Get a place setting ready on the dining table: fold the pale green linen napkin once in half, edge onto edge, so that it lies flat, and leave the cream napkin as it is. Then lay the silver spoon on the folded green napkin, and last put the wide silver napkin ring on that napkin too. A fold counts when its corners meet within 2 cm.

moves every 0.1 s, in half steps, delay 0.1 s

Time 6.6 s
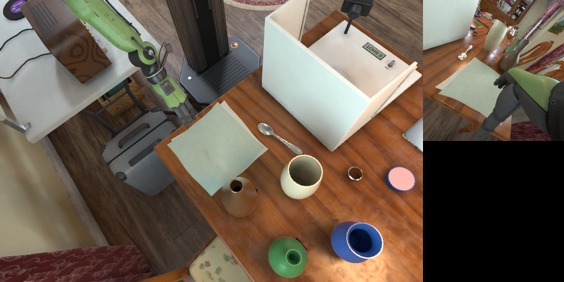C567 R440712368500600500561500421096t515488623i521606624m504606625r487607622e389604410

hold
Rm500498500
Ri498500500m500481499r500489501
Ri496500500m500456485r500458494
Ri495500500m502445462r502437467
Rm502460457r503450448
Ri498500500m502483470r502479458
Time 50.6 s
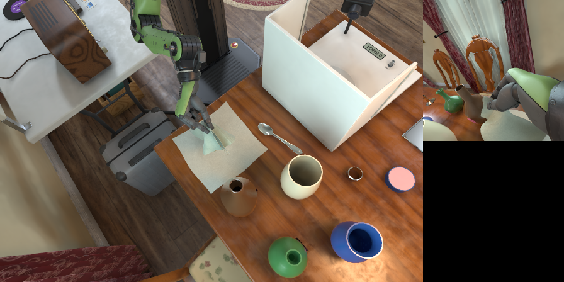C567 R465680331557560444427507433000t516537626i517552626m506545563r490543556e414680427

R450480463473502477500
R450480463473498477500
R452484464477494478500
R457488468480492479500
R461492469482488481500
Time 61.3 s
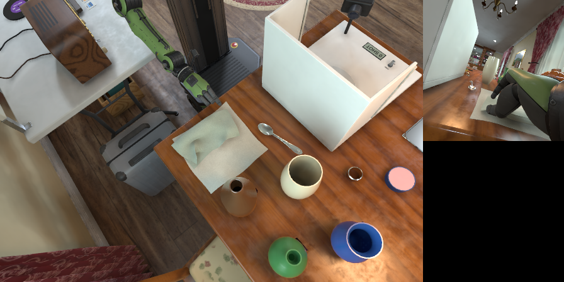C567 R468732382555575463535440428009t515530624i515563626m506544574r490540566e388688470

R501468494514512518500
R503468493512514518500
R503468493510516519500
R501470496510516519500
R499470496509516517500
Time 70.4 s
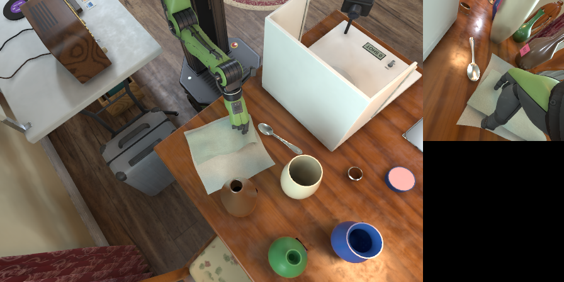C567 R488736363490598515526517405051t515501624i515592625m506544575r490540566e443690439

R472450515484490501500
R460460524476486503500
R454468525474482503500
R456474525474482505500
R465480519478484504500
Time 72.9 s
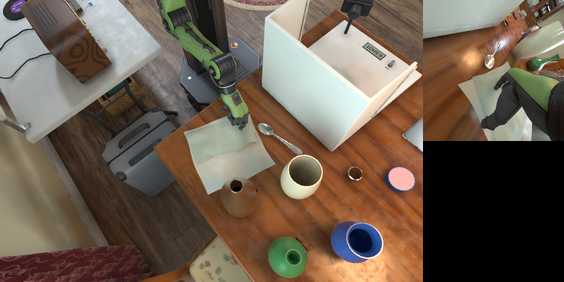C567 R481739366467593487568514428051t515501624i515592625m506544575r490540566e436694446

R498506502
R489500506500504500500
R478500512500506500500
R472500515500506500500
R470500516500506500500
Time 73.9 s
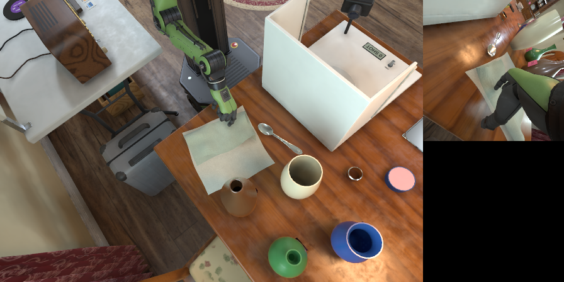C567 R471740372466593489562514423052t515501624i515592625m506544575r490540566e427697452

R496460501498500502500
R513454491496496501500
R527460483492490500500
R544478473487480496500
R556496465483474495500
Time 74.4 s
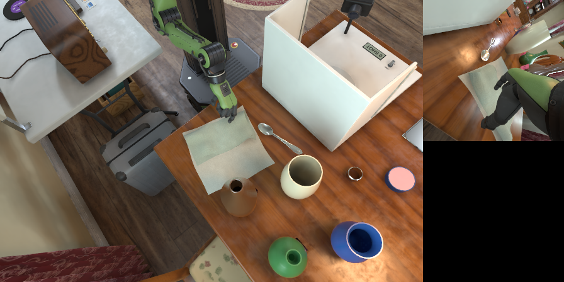C567 R473731370466593483566510425052t515501624i515592625m506544575r490540566e426696450

R564502461481474496500
R566500463479474496500
R567496467477474496500
R567494469477474496500
R568492471475476497500
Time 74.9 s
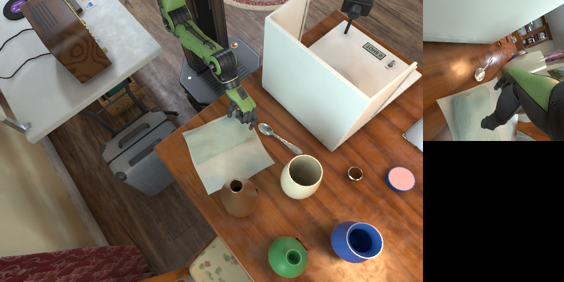C567 R491730359476588459582495443052t515501624i515592625m506544575r490540566e436696449

R568490473475476497500
R565488477475478499500
R561486480475480499500
R546488487481486498500
R533490492485490499500
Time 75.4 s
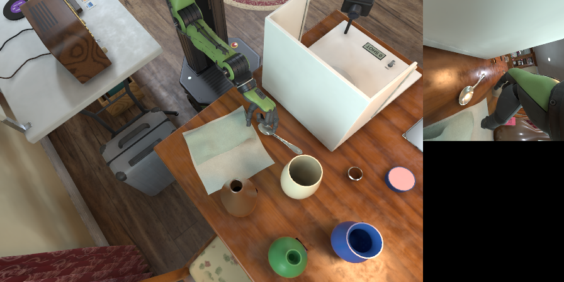C567 R508727352488577437591484462052t515501624i515592625m506544575r490540566e446694448

R518494497
hold
hold
hold
R490504512506504499500
R480506522514508497500
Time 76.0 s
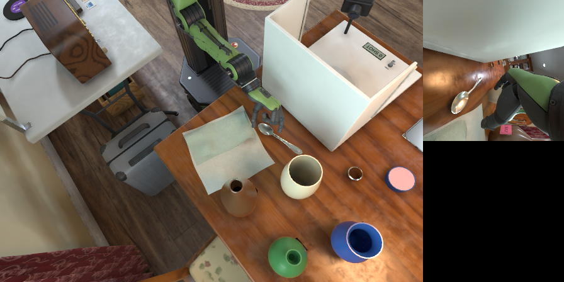C567 R511726351490574434592482466052t515501624i515592625m506544575r490540566e449693447

R468508535522512496500
R460506546526516495500
R455506553527520495500
R454504556529522494500
R452502560528522497500
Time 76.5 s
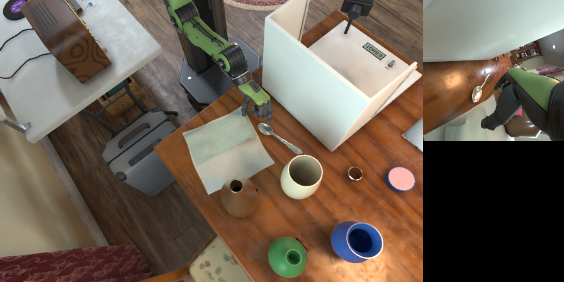C567 R501728363486587453585487450052t515501624i515592625m506544575r490540566e442697452

R453500562528522497500
R451498564526524497500
R451494564526524499500
R455496562524522499500
R462504554520520500500
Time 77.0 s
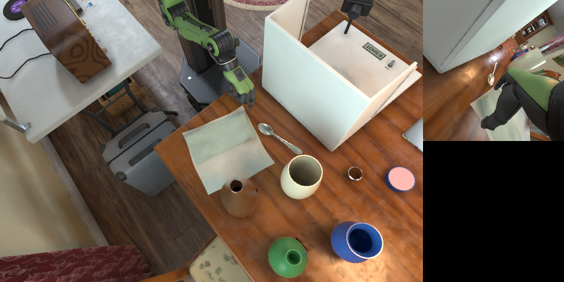C567 R488728381481596479572499431052t515501624i515592625m506544575r490540566e433699459

R473526538514514499500
R485546519508508500500
R493552507504502499500
R500546502
R500538502
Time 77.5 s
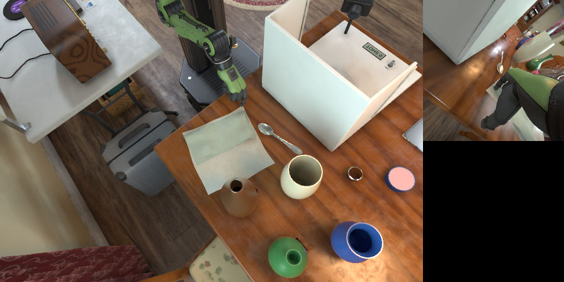C567 R483737389480598489566505425052t515501624i515592625m506544575r490540566e428700465

R500528500
R500514500500500500500
R500504500
R491502504500502500500
R481502508500504500500
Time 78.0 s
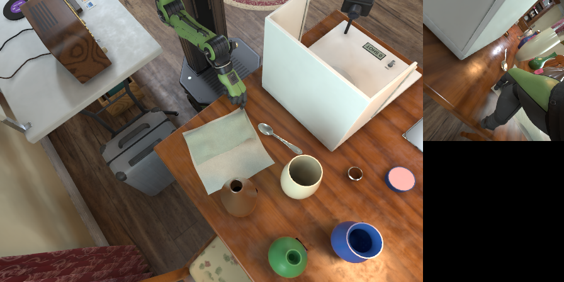C567 R483742389481598489566505425052t515501624i515592625m506544575r490540566e428701466

R476500511500506502500i500499501
R474500511i500498501
R475502509500506502500
R475502509500506500500
R475502509500506500500i500497500
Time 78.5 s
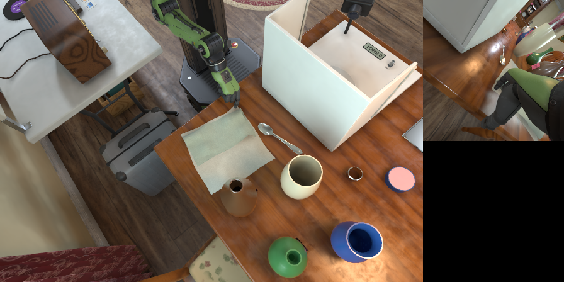C567 R477742391480598490563505422052t515501624i515593625m506544575r490540566e422701468

R473502509500504502500i501497500
R476502511500504502500i501497500
R479498508500504502500
R487482505500504502500
R494462501
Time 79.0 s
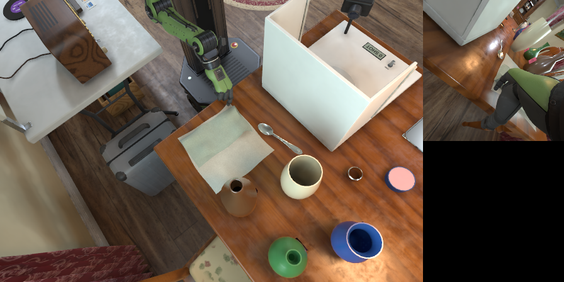C567 R470741394479597491560505420051t515501624i515591625m506544575r490540566e416700470

R499446496498504500500i499501500
R498442490498510498500
R494450479499518496500
R488462472501524494500i500501500
R488472468500526490500
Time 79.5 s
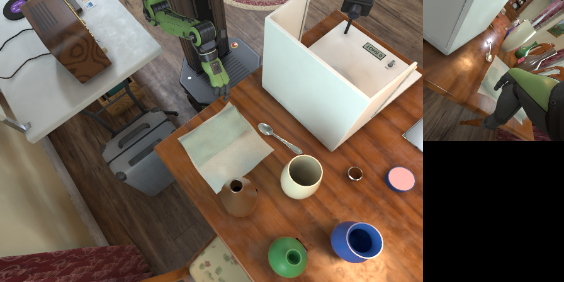C567 R469728391480598492551503414051t515501624i515591625m506544575r490540566e415699466

R488478468498526490500
R491484475498520492500
R493490483499514496500
hold
R497498496500502500500
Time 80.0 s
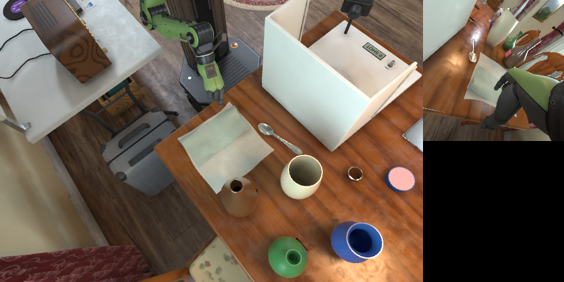C567 R467724385486599495535500406051t515501624i515592625m506544575r490540566e413697459

R500498500
hold
R497500496
R484504483501504504500
R469508465502510510500
R453510446505514515500
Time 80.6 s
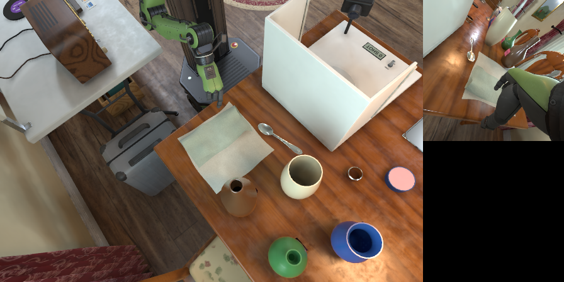C567 R465724383485599495534500406051t515501624i515592625m506544575r490540566e413696457

R440514430508518519500
R432514423508522521500
R430514424508524519500
R433514429507522515500
R442516440506520511500
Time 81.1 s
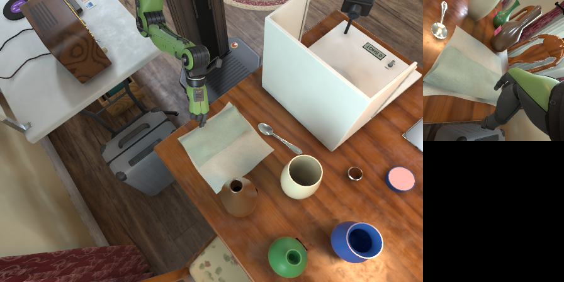C567 R450727366469595506516511402051t515501624i515592625m506544575r490540566e413690443

R461524459505512505500
R479536476502506502500
R493538487500502498500
R502532489499500496500
R506526491499498496500
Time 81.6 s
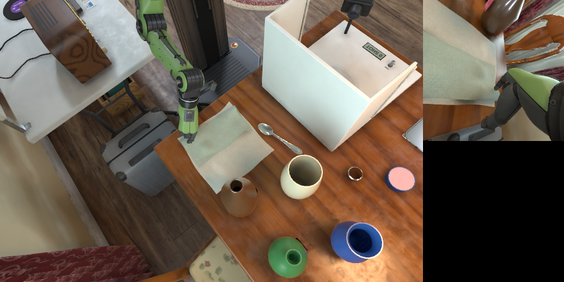C567 R441735356466593513505516401051t515501624i515592625m506544575r490540566e416687436

R508522490499498496500
hold
R502500498
R500478500500500502500
R505458503
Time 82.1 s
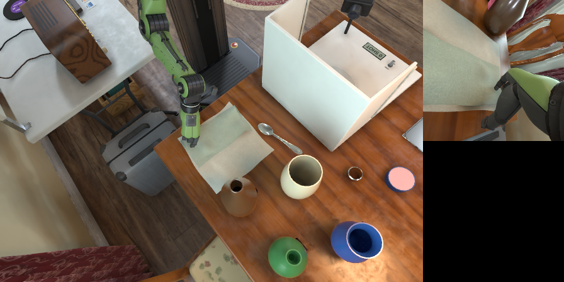C567 R442740354468594513506515401051t515501624i515592625m506544575r490540566e418687436

R521450516500498500500
R539456533502496498500
R559474552502492491500
R571490562502488487500
R578498568503488485500
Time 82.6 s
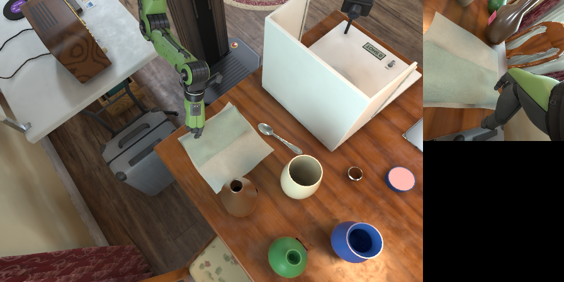C567 R450729360470594512510516402051t515501624i515592625m506544575r490540566e419689438

R578496568503488483500
R578498568505490483500
R578498565504490481500
R568502556505492483500
R553510545503494485500
